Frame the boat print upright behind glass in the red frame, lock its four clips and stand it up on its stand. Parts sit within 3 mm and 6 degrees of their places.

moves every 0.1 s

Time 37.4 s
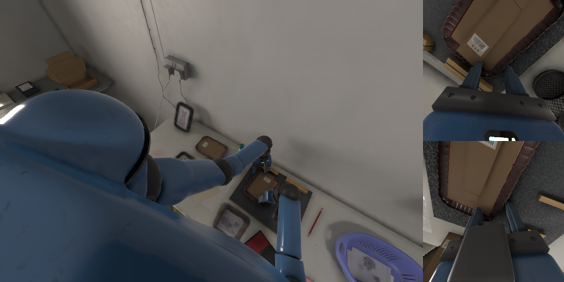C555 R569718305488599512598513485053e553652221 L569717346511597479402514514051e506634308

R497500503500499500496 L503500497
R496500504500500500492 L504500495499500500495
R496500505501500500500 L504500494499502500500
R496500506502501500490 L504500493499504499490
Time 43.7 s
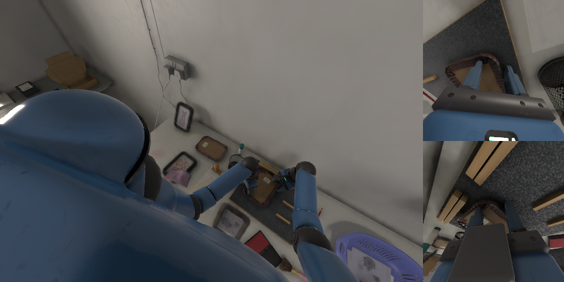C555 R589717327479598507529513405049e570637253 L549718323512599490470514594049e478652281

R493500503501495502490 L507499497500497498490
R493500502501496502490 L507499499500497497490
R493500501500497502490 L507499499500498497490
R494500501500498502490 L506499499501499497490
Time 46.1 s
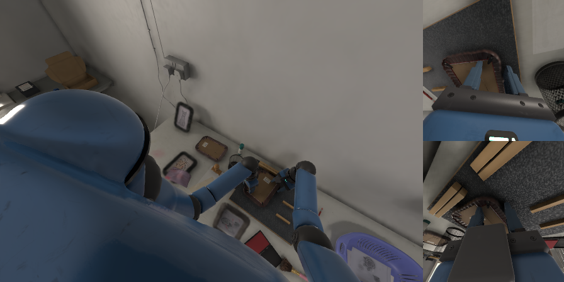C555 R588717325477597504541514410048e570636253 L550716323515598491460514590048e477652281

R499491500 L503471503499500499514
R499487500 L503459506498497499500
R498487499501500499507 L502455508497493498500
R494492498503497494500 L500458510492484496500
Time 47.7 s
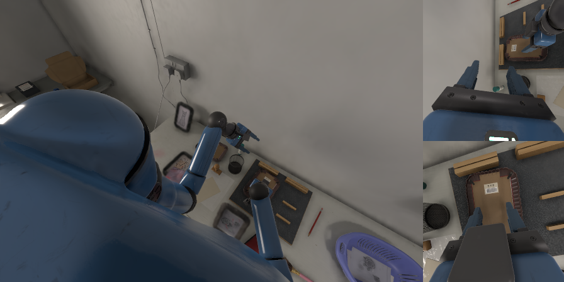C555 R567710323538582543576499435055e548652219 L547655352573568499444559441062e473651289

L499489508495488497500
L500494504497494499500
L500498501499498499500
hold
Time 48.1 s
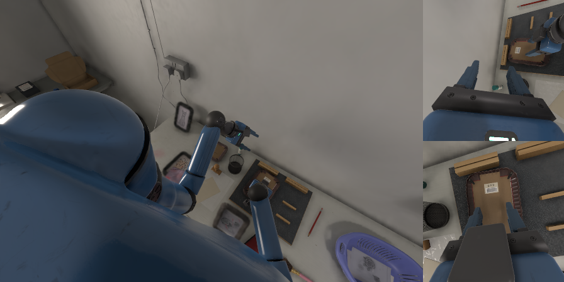C555 R567710323538582543576499435055e548652218 L546653353574567503451558435062e472651288

R500500500
R500501500500501500500 L500500500
R500505501500503500500
R499508501500504500500
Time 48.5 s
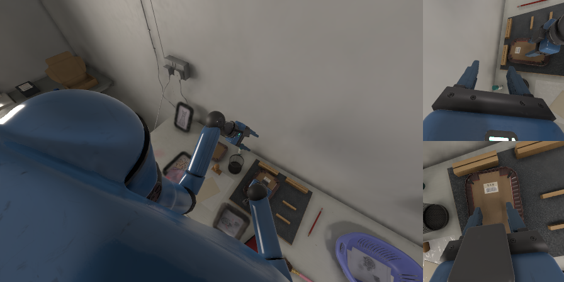C555 R567711323539582542574499433055e548652219 L547653353575567503451558435062e472651289

R499509500
R499508500500501500500
R500506500
R500504500
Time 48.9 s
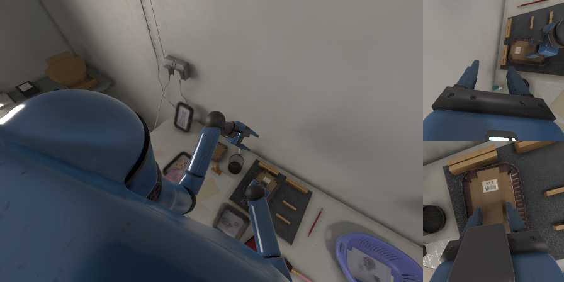C555 R567715323540582541573499431055e548652220 L547653353575567503451558435062e472651288

hold
R500501500
R500501500500500500475
hold
hold
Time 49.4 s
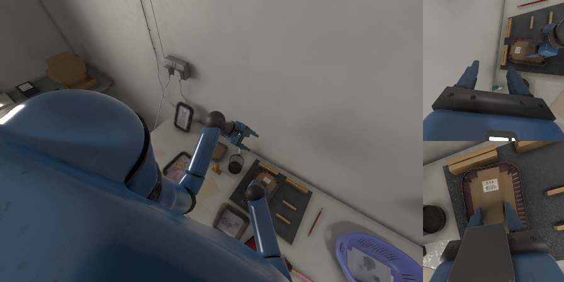C555 R567715324540582542573500431043e548652221 L547653353575567503451558435062e472651289

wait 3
R500501499500500500491
hold
hold
R500498499
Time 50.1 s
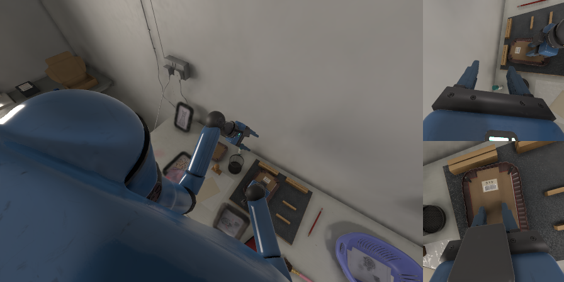C555 R567715323540582542573500431036e548652220 L547653353575567503451558435062e472651288

R500495499
R500490500500502500500
R500485500500505500500
R498481500500509500500
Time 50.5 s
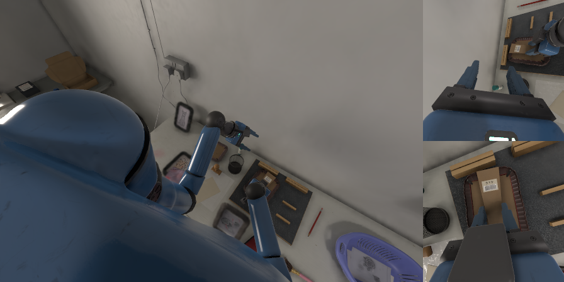C555 R567710323542582539569500427036e547652220 L546653353574567503451558435062e472651288

R497480499500512500500
R497480499499517501500
R497480499499521502500
R495480499499524503500
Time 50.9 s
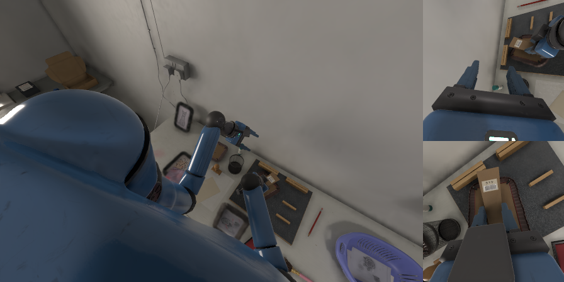C555 R566702323548583528550500413036e546651227 L547653353575567503451558435062e472651288

R495482498498526504500
R495483498497526506500
R495484498498525508500
R496487497499523513500
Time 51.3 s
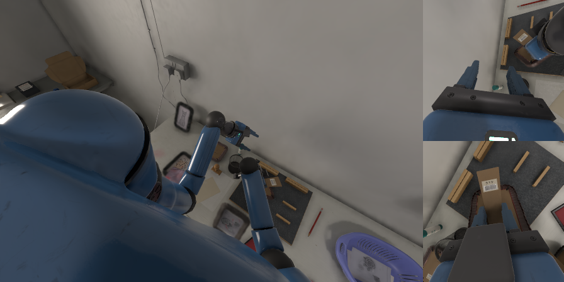C555 R563694322545589504508500400036e545647239 L547653353575567503451558435062e472651288

R496489497499520517500
R497491498500515519500
R500493499501511520500
R509495498502506519500
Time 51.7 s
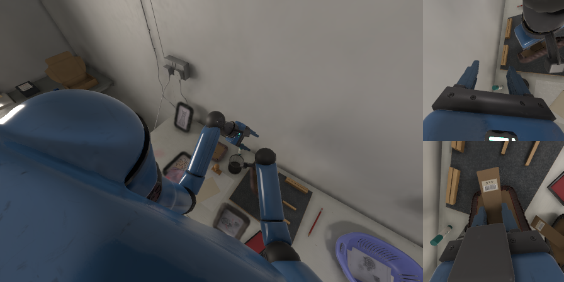C555 R563691321517598497487499401036e549645244 L547653353575567503451558435062e472651288

R518496497502501518500
R522497496502500517500
R524498497503500516500
R524500497502500515500
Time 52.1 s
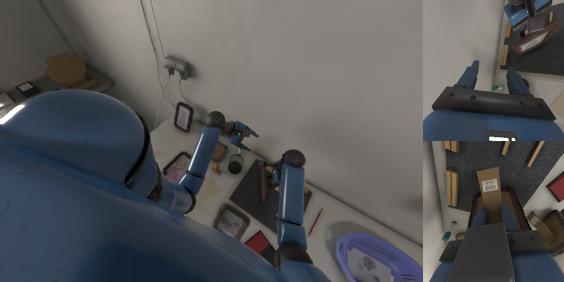C555 R573690320491600501487500401036e557645243 L547653353575567503451558435062e472651288

R524502497502500514500
R524503497502500513500
R524503496502500511500
R523504497501500510500
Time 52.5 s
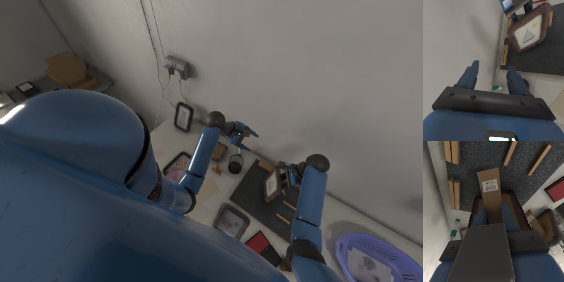C555 R583691318472596504487500401036e565643243 L547653353575567503451558435062e472651288

R522505497501500509500
R521505497501500507500
R518505497501500506500
R514504498501500504500
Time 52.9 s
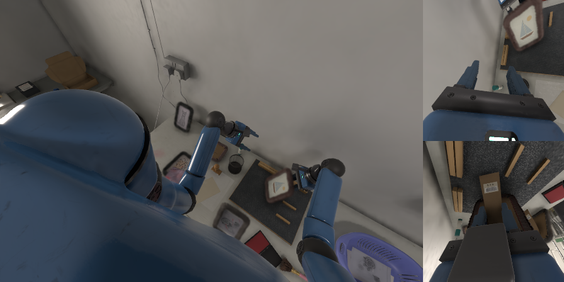C555 R591693317462592505487500401036e573640245 L546653353575567503451558435062e472651288

R510503498500500503500
R506501499500500502500
R503501500
R501500500
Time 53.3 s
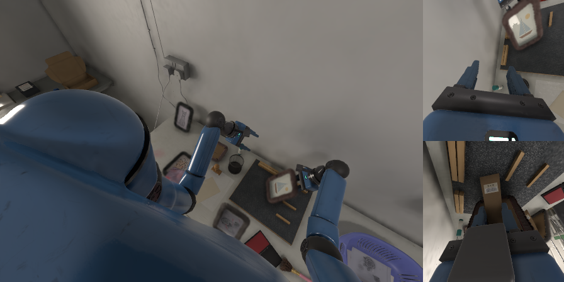C555 R594694317459591505487500401036e575639246 L547653353575567503451558435062e472651288

R500500500500500500500
hold
hold
R500499500500500501526
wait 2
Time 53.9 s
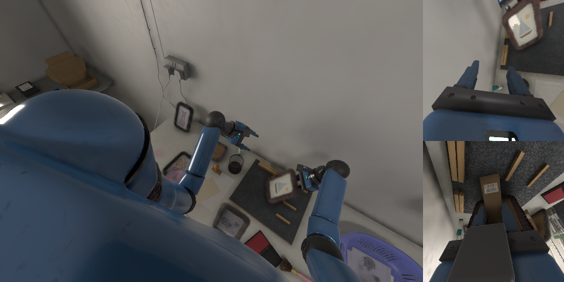C555 R595694317458591505487499401036e576638246 L547653353575567503451558435062e472651288

hold
hold
hold
R501499499
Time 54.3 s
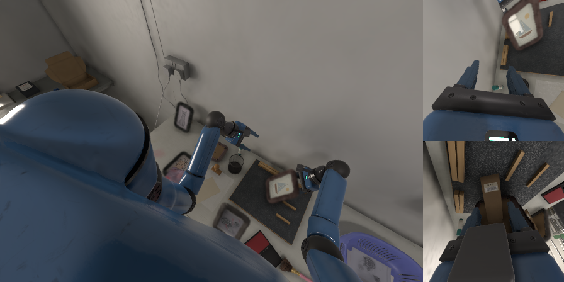C555 R595694317458591505487500401062e576638247 L547653353575567503451558435062e472651288

R508493498
R515487497
R520483495501501500500
R521483492504504500500
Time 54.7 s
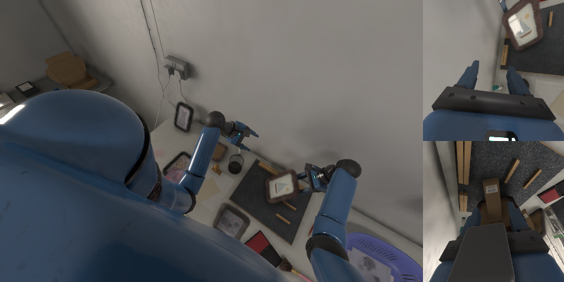C555 R602688315458590507485501401062e579637246 L547653353575567503451558435062e472651288

R520485485509509500500
R518488478514514500500
R516489474517517500500
R515489473517517499500
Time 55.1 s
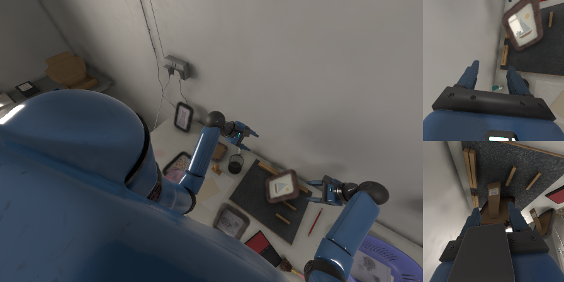C555 R610683305463586535464522409062e576645232 L546653353575567502451558435062e472651288

R515489474516517499500
R515490476516516500500
R513492481513513500500
R509494487509509500500
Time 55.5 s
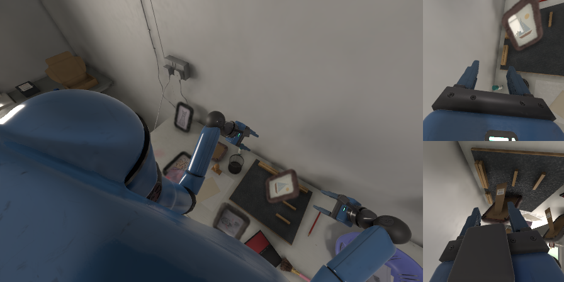C555 R616679296474576560446540426062e567651217 L547653353575567503451558435062e472651289

R504497494
R501500498501501500500
hold
R500500500
